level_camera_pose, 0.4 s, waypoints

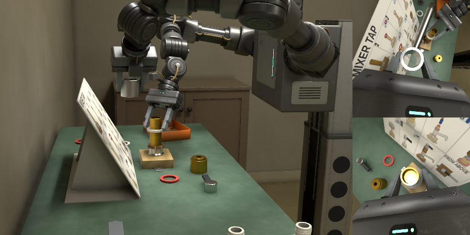R -62 335 1362, -27 79 -55, -90 -1 44, 54. L -120 175 1151, -16 79 59, 97 0 25, 51. Base. Camera 1281, 0 22 98, 100 -1 0
R484584591473579445410499544054 L470544538484579559597500525051 B500500500

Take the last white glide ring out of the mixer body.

R490564593477579443407499537045 L470544538484579560597500525041
